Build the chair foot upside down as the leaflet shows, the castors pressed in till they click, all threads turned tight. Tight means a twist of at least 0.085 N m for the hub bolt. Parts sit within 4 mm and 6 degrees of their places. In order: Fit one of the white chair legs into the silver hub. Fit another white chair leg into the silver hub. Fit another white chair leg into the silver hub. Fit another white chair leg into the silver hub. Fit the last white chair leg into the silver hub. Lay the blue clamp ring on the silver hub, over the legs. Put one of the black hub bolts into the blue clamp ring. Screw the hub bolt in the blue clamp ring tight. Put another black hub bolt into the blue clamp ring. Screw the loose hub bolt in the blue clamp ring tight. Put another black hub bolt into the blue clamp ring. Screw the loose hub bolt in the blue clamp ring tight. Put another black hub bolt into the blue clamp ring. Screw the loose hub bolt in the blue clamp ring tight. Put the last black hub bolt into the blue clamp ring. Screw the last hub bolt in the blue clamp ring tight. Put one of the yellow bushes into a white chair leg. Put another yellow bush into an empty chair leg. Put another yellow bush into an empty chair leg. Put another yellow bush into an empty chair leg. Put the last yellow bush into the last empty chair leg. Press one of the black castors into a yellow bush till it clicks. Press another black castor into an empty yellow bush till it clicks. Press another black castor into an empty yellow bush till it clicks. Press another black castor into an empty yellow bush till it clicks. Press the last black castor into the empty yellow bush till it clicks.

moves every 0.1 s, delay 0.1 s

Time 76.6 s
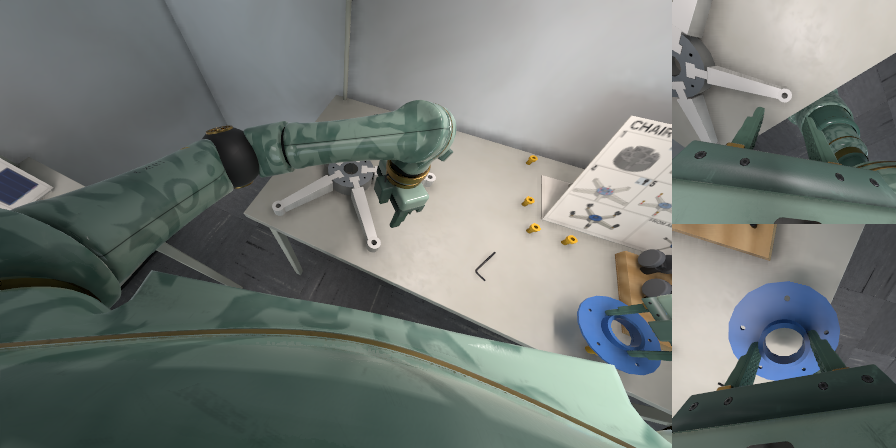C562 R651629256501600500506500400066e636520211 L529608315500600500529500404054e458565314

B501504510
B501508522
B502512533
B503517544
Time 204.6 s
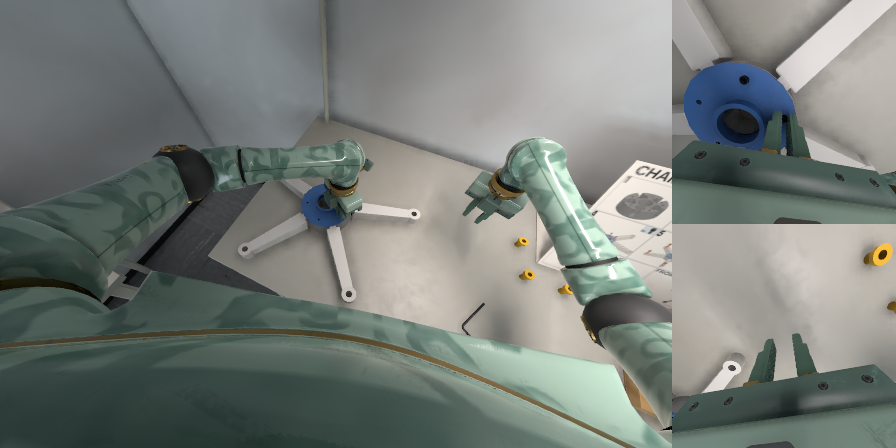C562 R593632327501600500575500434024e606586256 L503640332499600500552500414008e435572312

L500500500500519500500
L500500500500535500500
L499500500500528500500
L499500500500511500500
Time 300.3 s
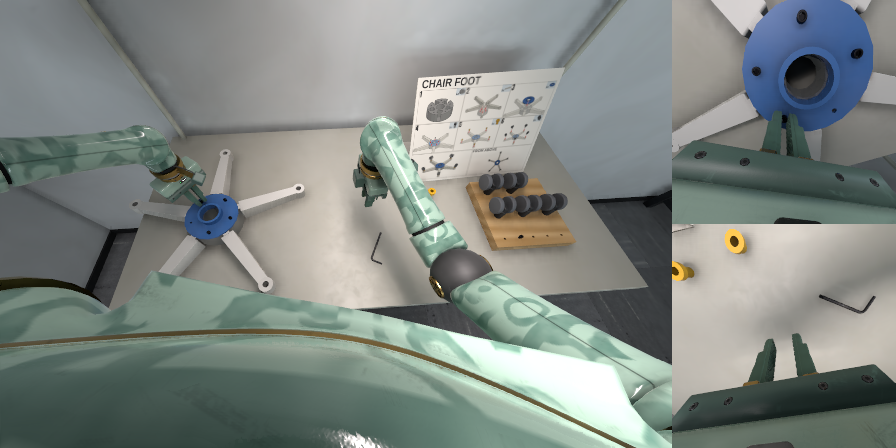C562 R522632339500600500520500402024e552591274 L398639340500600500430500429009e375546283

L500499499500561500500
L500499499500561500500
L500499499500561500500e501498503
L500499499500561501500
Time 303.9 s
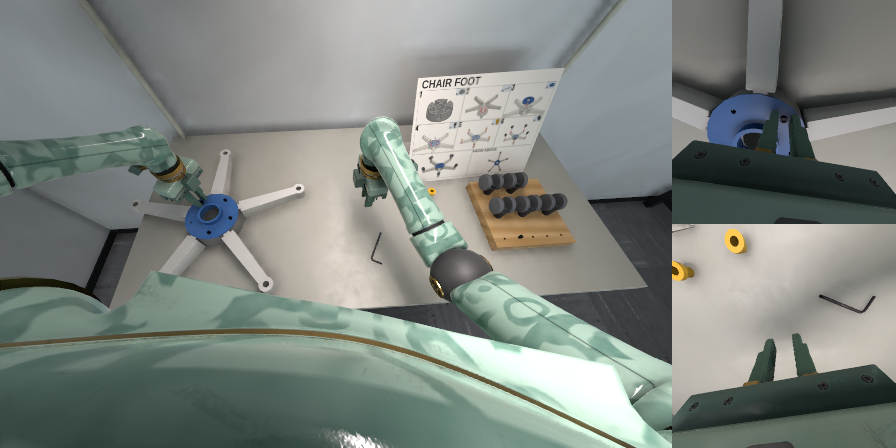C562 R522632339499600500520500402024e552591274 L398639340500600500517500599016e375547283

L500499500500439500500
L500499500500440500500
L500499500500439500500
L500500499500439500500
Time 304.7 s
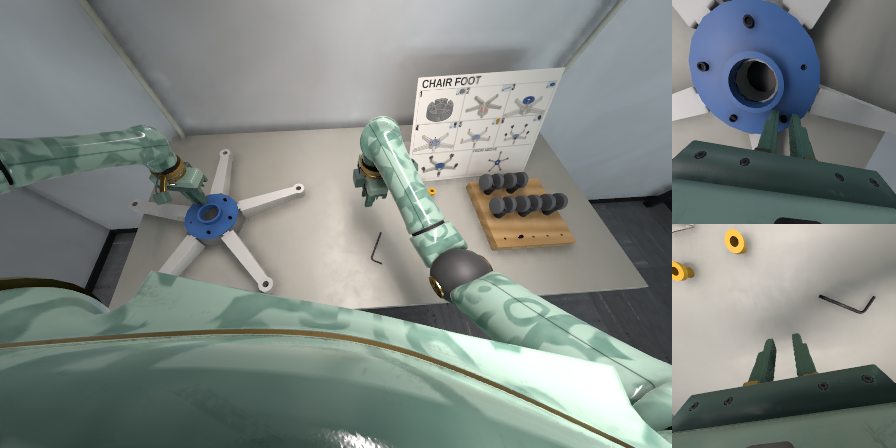C562 R522632339500600500520500402024e552591274 L398639340499600500401499486016e375545283

L501499500500439500500
L501499499500439500500
L500500499500439500500
L500500499500440500500e501496502
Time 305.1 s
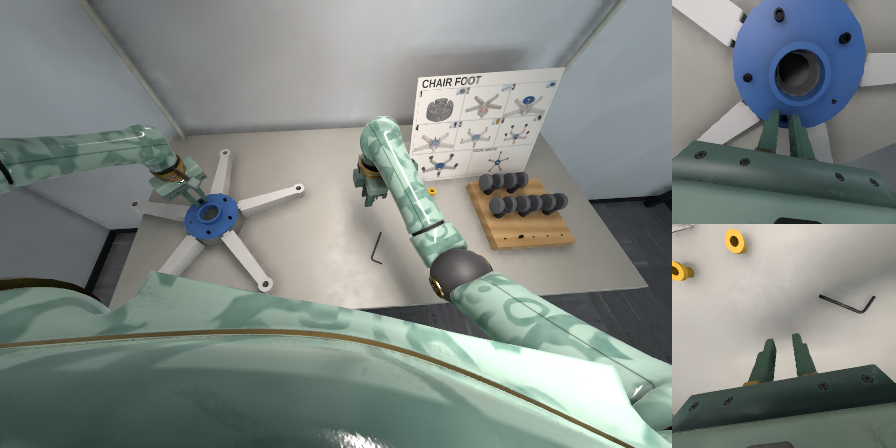C562 R522632339500600500520500402024e552591274 L398638340499600500448499415016e375546283

L500500500501439500500
L500499500501439500500
L500500499500452500500
L500499500500476500500
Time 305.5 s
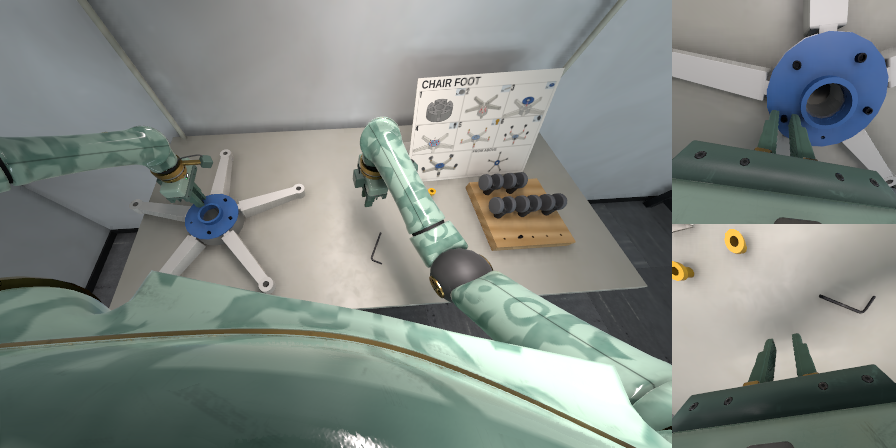C562 R522632339500600500520500402024e552591274 L398639340499600500531500405016e375545284

L500499500500493500500
hold
hold
L500499500500500500484
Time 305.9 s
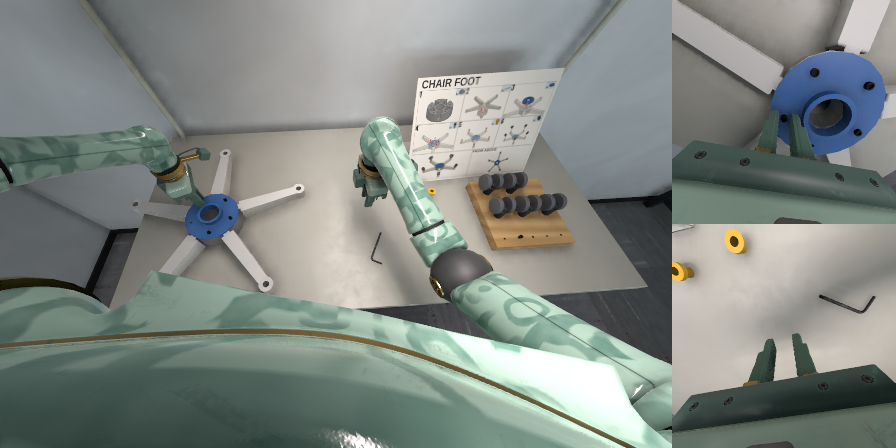C562 R522632339500600500520500402024e552591274 L398639340499600500543500410016e375545284

hold
hold
hold
L500500500500514500500
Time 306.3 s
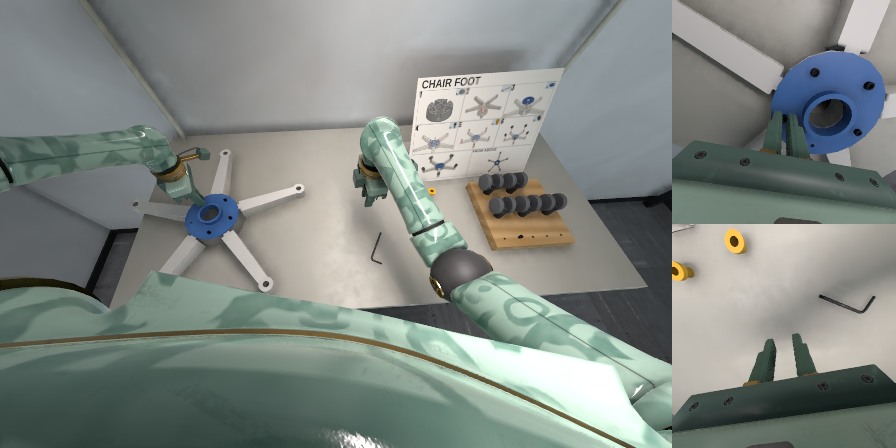C562 R522632339500600500520500402024e552591274 L398639340499600500543500410008e375545284

L500500500500537500500
L500500500500554500500
L500500500500560500500
L500500499500560500500
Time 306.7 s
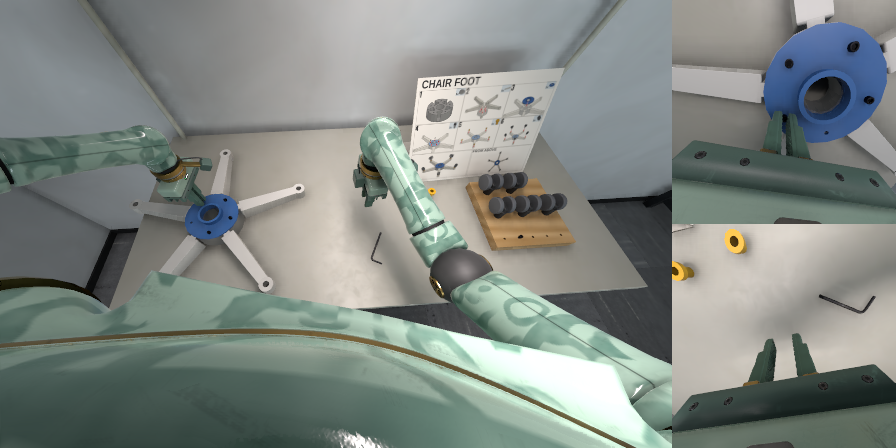C562 R522632339500600500520500402024e552591274 L398639340499600500489500401008e375546284

L500500499500561500500
L500500499500561500500e500498501
L500500499500561500500
L500500499500562501500
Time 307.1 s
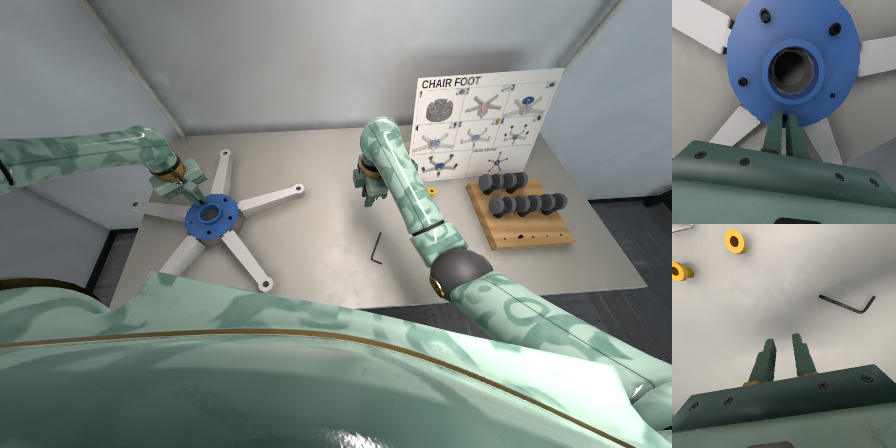C562 R522632339500600500520500402024e552591274 L398639340500600500416500446008e375546283

L500500499500561501500
L500500499500561501500
L500500499499561501500
L500500499499561501500
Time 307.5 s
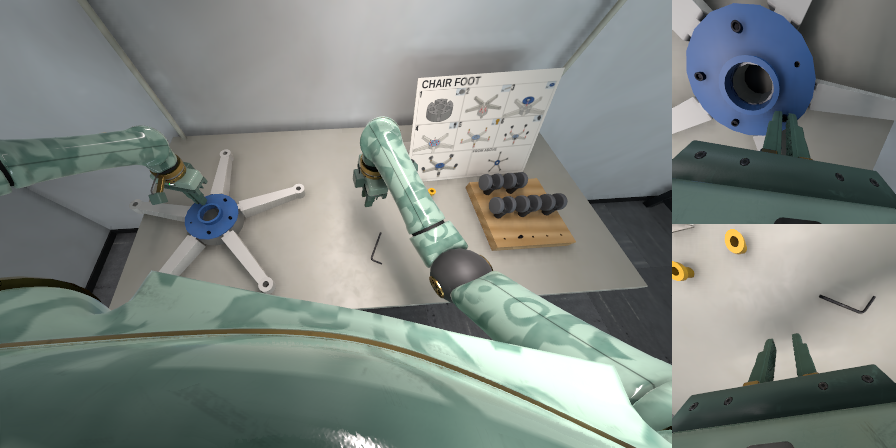C562 R522632339500600500520500402024e552591274 L398639340499600500409499541008e375546283

L500500499500561500500
L500500499500561500500e500498501
L499500499500560500500
L499500499500560501500
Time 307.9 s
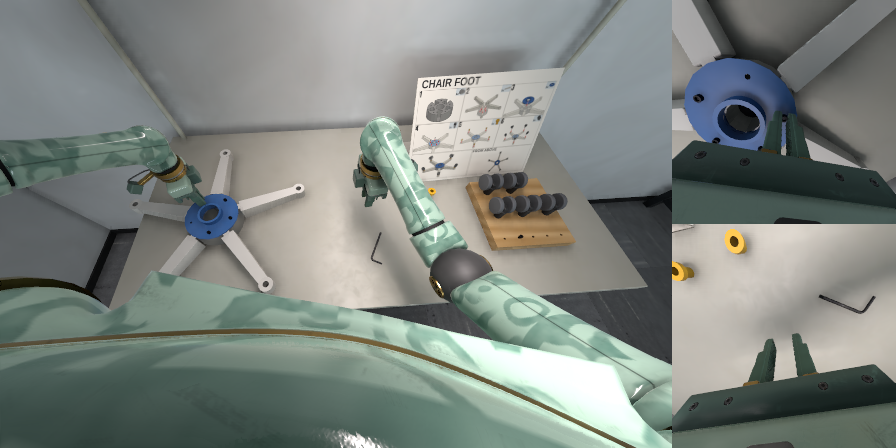C562 R522632339500600500520500402024e552591274 L398639340499600500463500593008e375546283

L499500499500561501500
L499500499500561501500
L499500500500561500500
L499500500500561500500
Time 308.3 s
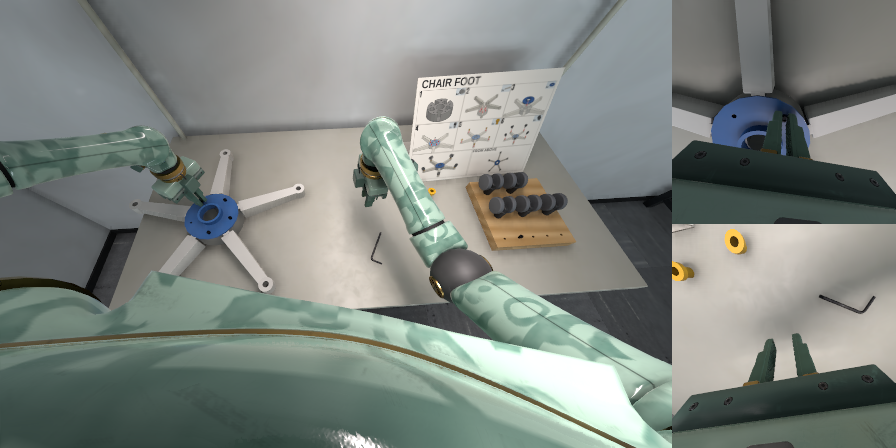C562 R522632339500600500520501402024e552591274 L398639340500600500558500582008e374547283

L499500500500561501500
L499500500500561501500
L500500500500560500500e500498501
L500500500500560500500
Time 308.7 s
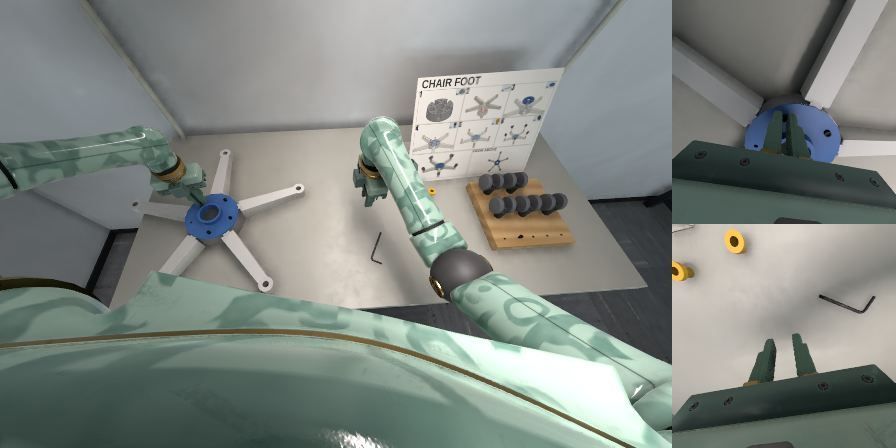C562 R522632339500600500520501402024e552591274 L398639340499600500598501518008e374548282

L500500500500561500500
L500500500500548500500
L500500500500524500500
L500500500500506500510
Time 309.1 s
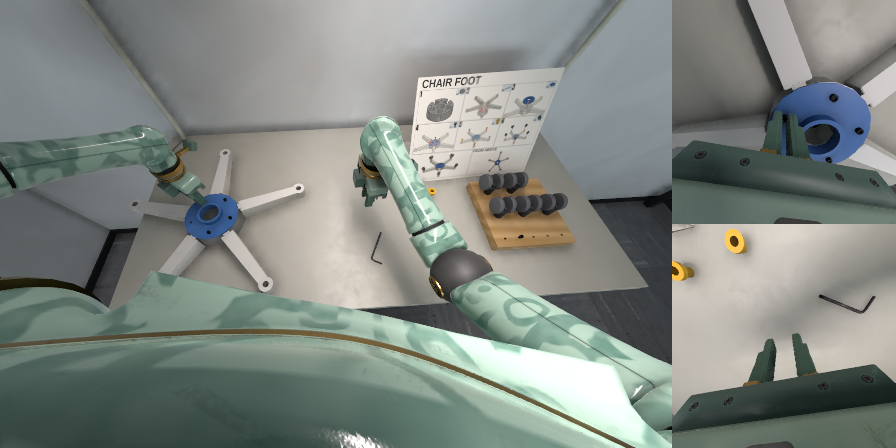C562 R522632339500600500520501402024e552591274 L398639340499600500584501445008e374547283

L500500500500501500508
L500500500500500500500
hold
L500499499500487500500
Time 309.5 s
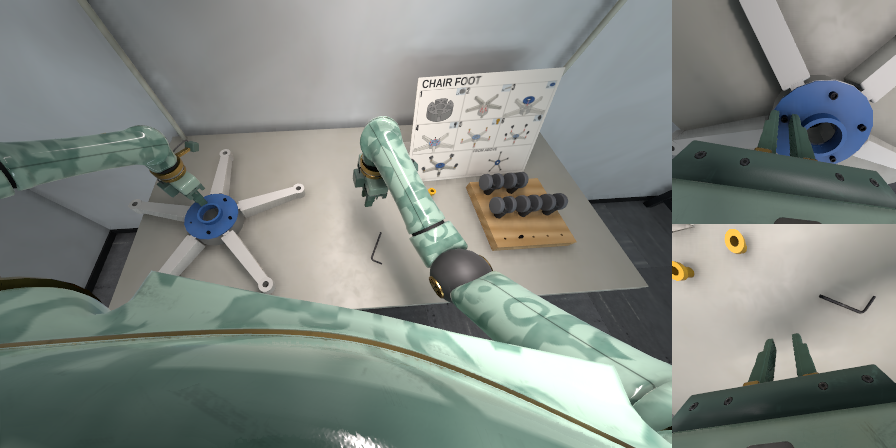C562 R522632339500600500520500402024e552591274 L398639340499600500583500445016e375547283

L500499499500464500500
L500500500500447500500
L500500500500442500500
L501500499500442500500
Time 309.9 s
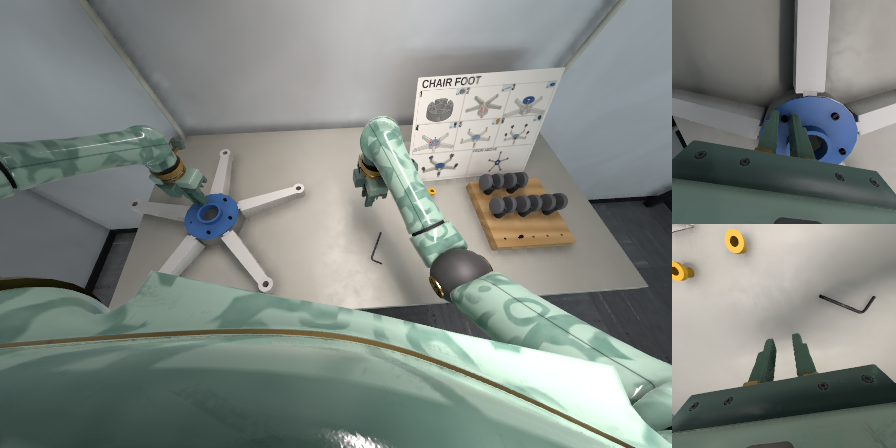C562 R522632339500600500520500402024e552591274 L398639340499600500600501506016e375547283

L500499499500441500500e500496501
L500499500500441500500
L500499500500441500500
L500500499500441500500
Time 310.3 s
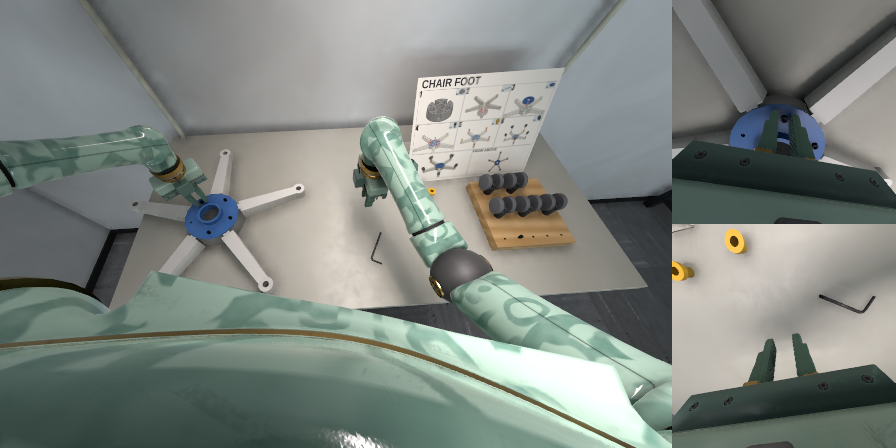C562 R522632339500600500520500402024e552591274 L398639340500600500561500580016e375547283

L500500500500441501500
L500500500500441500500
L501499500500441500500
L500499499500441500500
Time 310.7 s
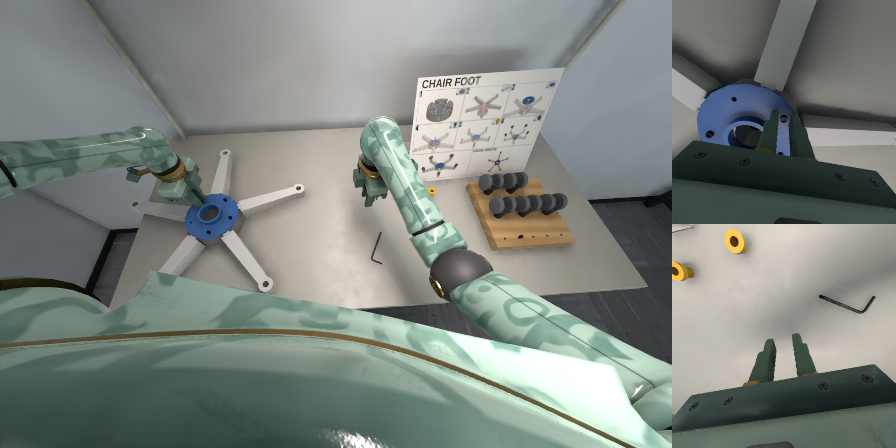C562 R522632339500600500520500402024e552591274 L398639340499600500480500598016e375547283

L500499499500442500500e500496502
L500500499500441500500
L501499500500442500500
L500500500500441500500
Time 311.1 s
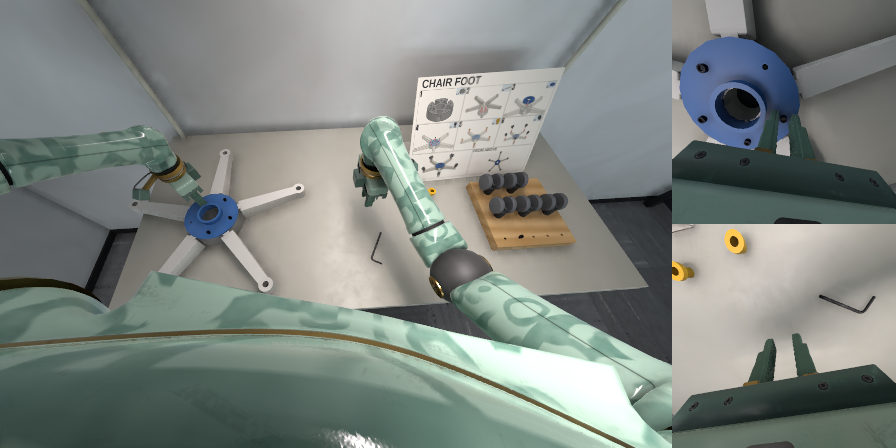C562 R522632339500600500520500402024e552591274 L398639340499600500413499549016e375546283

L500500500500442500500
L500499499500442500500
L500499499500441500500
L500499500501441500500
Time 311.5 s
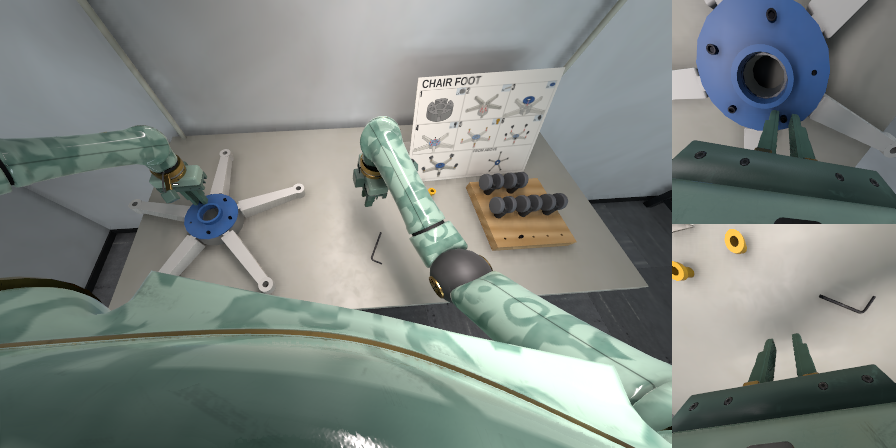C562 R522632339500600500520500402024e552591274 L398639340499600500403499477016e375546283

L500500500501442500500e500498500
L500500500500442500500
L500499500500442499500
L501499499501441500500
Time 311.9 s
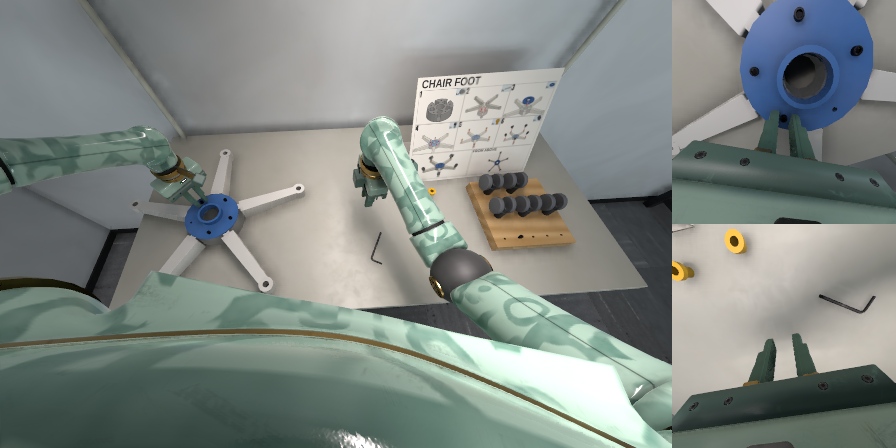C562 R522632339500600500520500402024e552591274 L398639340499600500453499412016e375546284

L500499499500441500500
L500500499500454500500e501497503
L500500500500477500500
hold
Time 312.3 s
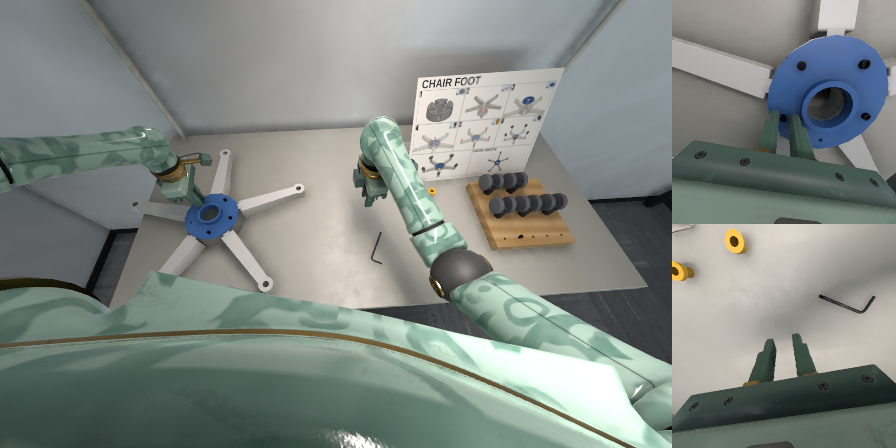C562 R522632339500600500520500402024e552591274 L398639340499600500524500403016e375545284

hold
L500499500500500500484
hold
hold
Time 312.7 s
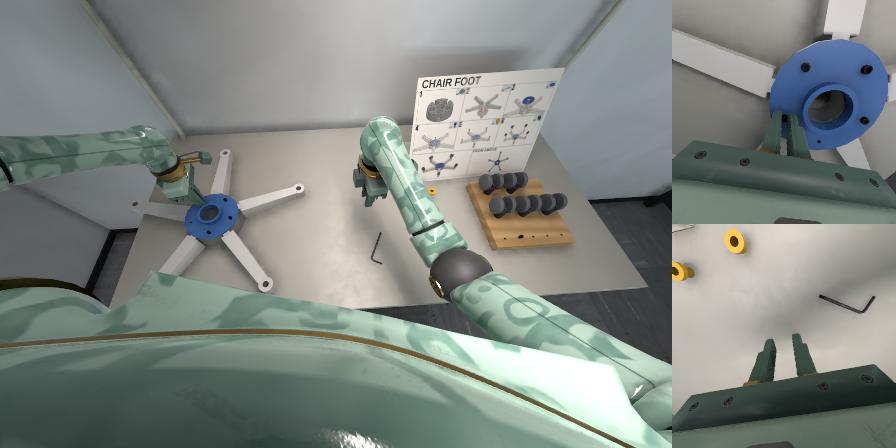C562 R522632339500600500520500402024e552591274 L398639340499600499526500403009e375545284

hold
L501499500501504500500
L501499500501524500500
L501499500500545500500
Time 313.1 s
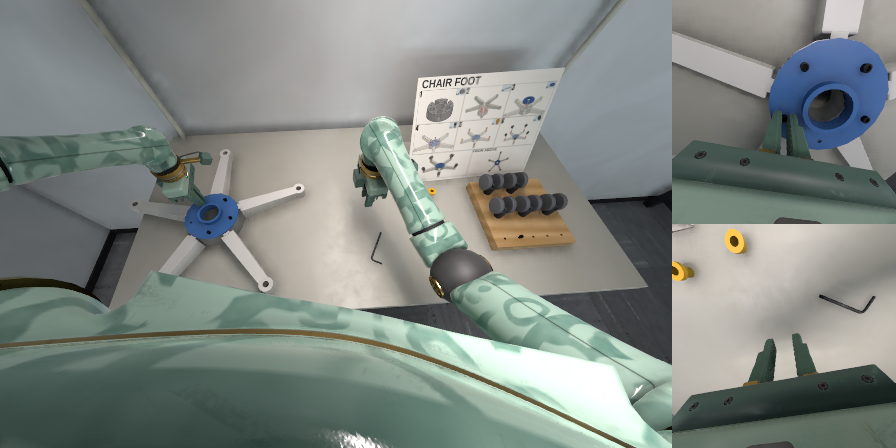C562 R522632339500600500520500402024e552591274 L398639340499600500512500401009e375545284

L501499499500556500500
L501499499500558500500
L501499499499559500500
L500499499499558500500
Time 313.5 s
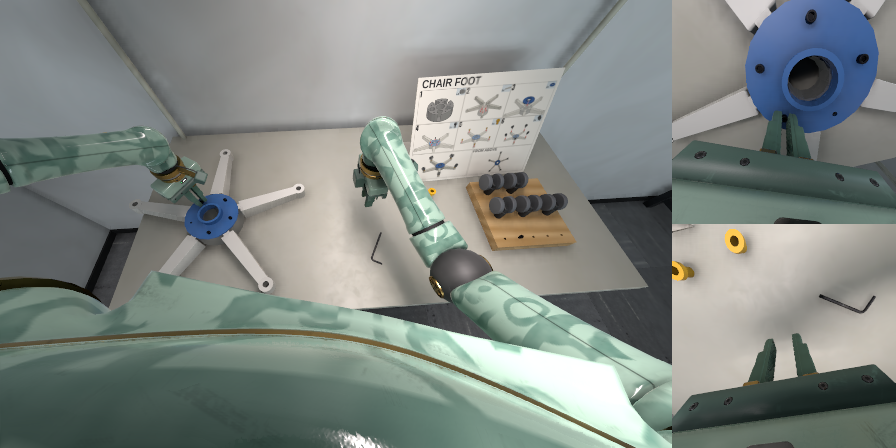C562 R522632339500600500520500402024e552591274 L398639340499600500444500417009e375545283

L500499499500558500500
L500499499500558500500e500498501
L500499499500558500500
L500499499500558501500
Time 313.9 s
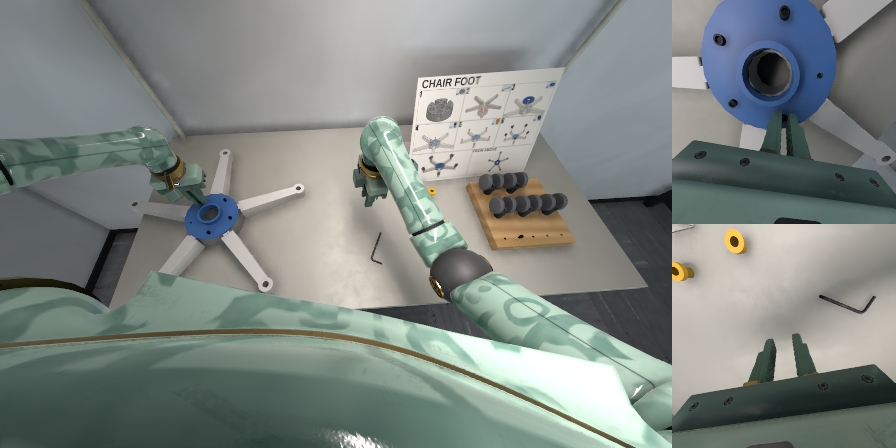C562 R522632339500600500520500402024e552591274 L398639340500600500400500497009e375546283

L500499499500559501500
L500499499499558501500
L500499499499559501500
L500499499500559500500
